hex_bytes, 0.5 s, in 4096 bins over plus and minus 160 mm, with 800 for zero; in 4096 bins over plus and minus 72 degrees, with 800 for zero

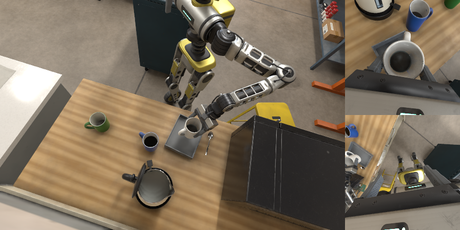R -6 425 687, 0 100 0, -47 0 88, 110. L 168 776 294, -52 82 -24, -41 1 91, 78. Camera 912, 8 90 42, 100 -9 0

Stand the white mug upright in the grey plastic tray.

8008008008008008000007C47FF84B7FA8017FC641
